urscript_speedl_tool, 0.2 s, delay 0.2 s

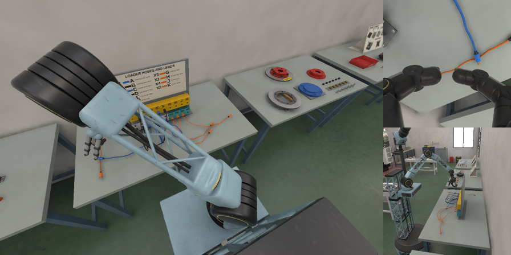R -515 733 500, -12 98 15, -36 10 -93, 15, tips 0 -20 157, 30 124 157, 0 18 160, -30 125 157. Base. Camera 915, 0 78 62, 100 0 0

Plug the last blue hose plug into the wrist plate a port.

speedl(in_tool([-0.081, 0.092, 0.188, -0.31, 0.02, -0.49]), a=5)
rq_move(231)
set_thumb([0.000, 0.000, 0.000])
set_index([0.000, 0.000, 0.000])
set_middle([0.000, 0.000, 0.000])
set_ring([0.000, 0.000, 0.000])
set_base([0.000, 0.000, 0.00])
